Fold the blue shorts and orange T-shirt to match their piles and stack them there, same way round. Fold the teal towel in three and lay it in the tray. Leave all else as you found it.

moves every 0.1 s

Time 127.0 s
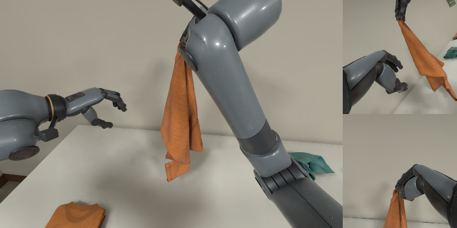C533 R509518367455566560535451580000t516547620i524554624m506557624r487551621e561580308 L458567354542581541448558437044t517483624i526423625m506423625r485423621e376531246 E496533

R503499500503492497500 L499503499497500495500
R503499499503492497500 L498503499496500495500
R503498499503492497500 L499503499496500495500
R503498499503491497500 L500504498496501495500
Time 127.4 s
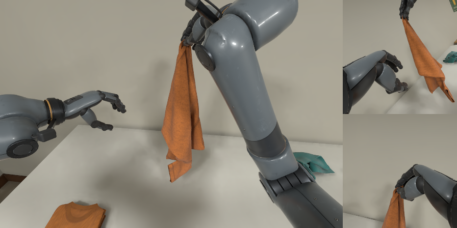C533 R510518367451566557522446581000t515547620i524553623m506557624r487551621e564582307 L458568354548580537453558434044t517483624i526423625m506423625r485423621e376530245 E496533

R503498499504491498500e507505497 L500504498496501494500e500501501
R503499499504491498500 L499503498496501494500e500508500
R503499500503491497500 L501502496495502493500
R503496499504491497500 L500501498496501494500
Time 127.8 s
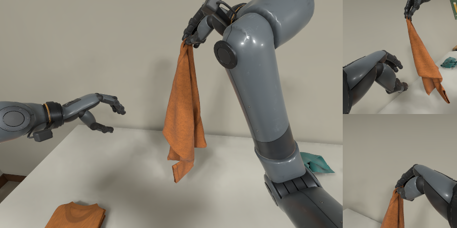C533 R511517366446565553508441581000t515547620i524553623m506557624r487551621e567584306 L458570353556577531458559431044t517483624i526423625m506423625r485423621e376532246 E496533

R503498498504491497500 L499504498496500494500
R503498498504491497500 L499503498496500494500
R503498499504490497500 L500504498495500494500
R503497499504490497500 L500505498495500494500
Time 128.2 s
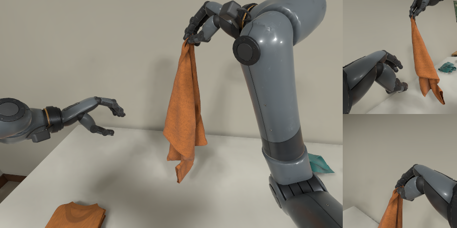C533 R512516366442565549494436577000t515547620i524553623m506557624r487551621e569585305 L458571352562574526463557427044t517483624i526423625m506423625r485423621e375534246 E496533

R503498499504490496500 L499505498496500493500
R503498499504490496500 L499504498496500493500e497512499
R503497498504490497500 L499504498495500493500
R503498498504490497500 L499505498495501493500
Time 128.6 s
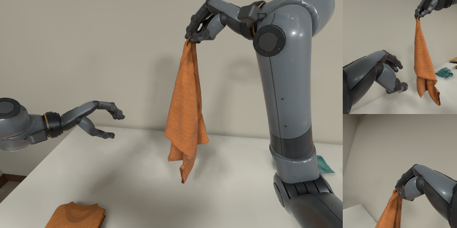C533 R514515365438565544479433571000t515547620i524553623m506557624r487551621e572585304 L458573351570568521469556423044t517483624i526423625m506423625r485423621e374538246 E496533

R503498498504489496500 L499504499496501493500
R504498499504489496500 L500504499495500493500
R503497498504489496500 L500504498495500493500
R503497498504489497500 L500504498496500493500
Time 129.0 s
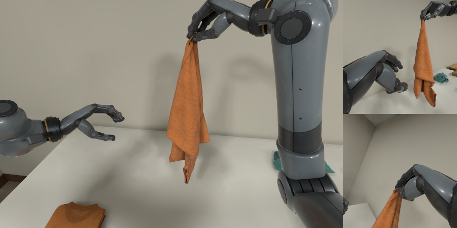C533 R515514364436567537463430562000t515547620i524552623m506557624r487551621e573583304 L457575350577561516475553419044t517483624i526423625m506423625r485423621e373543246 E496533

R503497498504490497500 L499505498495500493500
R503497498504489496500 L499505498495500493500
R503497498504489496500 L499505498496500493500
R503498498505489496500 L499505498495500493500
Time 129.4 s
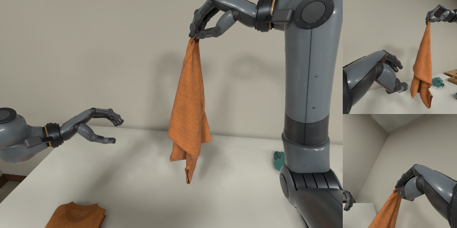C533 R516513363434568531452429552000t515547620i524552623m506558624r487551621e574581305 L457576349583555513480550416044t517483624i526423625m506423625r485423621e372550246 E496533

R503497498505489496500 L499505498495500493500
R503497497504489496500 L500505498495500493500
R503498498504489496500 L500505498495500492500
R503498498504489496500 L499505499496500492500
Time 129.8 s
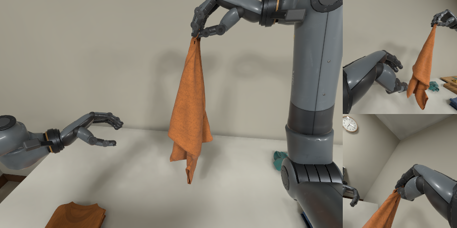C533 R517512362434571524438430536000t514547619i524552623m506558624r487551621e574577307 L457579348589544509486545412044t517483624i526423625m506423625r485423621e372556245 E496533

R503497498504489496500 L499505498495500493500
R502497497505489496500 L500505498495500493500
R502497497504489497500 L501505498495500493500
R503497497504489497500 L501505498496500493500
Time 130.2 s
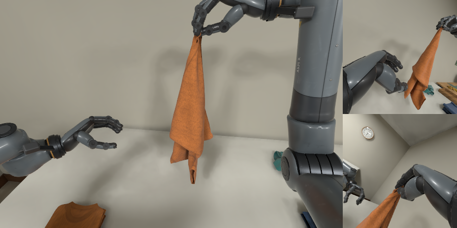C533 R518511361434573518431431522000t514547619i524552623m506558624r487551621e574572309 L457580348593536506490540409044t517483624i526423625m506423625r485423621e372562244 E496533

R503498497504489496500 L501505497496500492500
R502497496504489496500 L502505497495500492500
R502497496504489496500 L502505498495500493500
R502497496505489496500 L501505498495500493500
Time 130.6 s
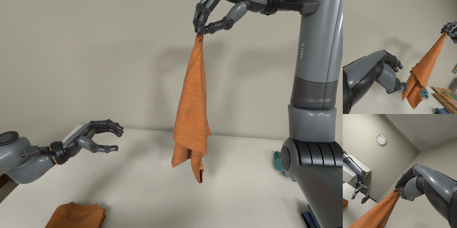C533 R519510359436576511424435503000t514548619i524552623m506558624r487551621e572566310 L458583346597524503495534406044t517483624i526423625m506423625r485423621e373569243 E496533

R502497496505489496500 L502505498495500493500
R502498496504490496500 L502505498496500493500
R503498495504490496500e500487501 L503505497496500493500
R502497495504490496500e505484500 L503504497496500493500
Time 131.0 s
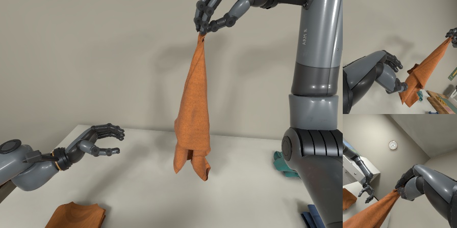C533 R520510357439579507421440489000t514548619i524552623m506558625r487551621e572560311 L459584346599515502498528404044t517483624i526423625m506423625r485423621e374575241 E496533

R502497495504490496500e509482499 L503504497495500493500
R502498495504490496500e510482498 L504505497495500493500
R502497495504490497500e507481499 L504505498496500494500
R502497495503490497500e504482498 L503505498496500494500e506515496
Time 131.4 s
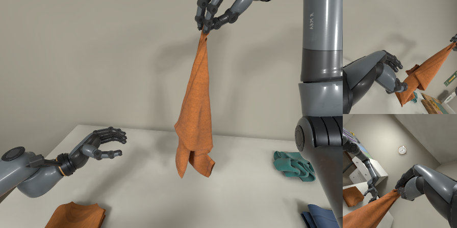C533 R521508355443582502421446471000t514548619i524551623m506558625r487551621e575552311 L461587344600504502501521402044t517483624i526423625m506423625r485423621e376581240 E496533

R501498495503490497500e504482498 L503505497496500494500e506517495
R501498495504490497500t507521489e503482498 L504504497496500494500e505514496
R502497495504491497500e502482498 L504504498496500494500e506513497
R502498495504491496500e501482498 L503505498496500494500e506513496
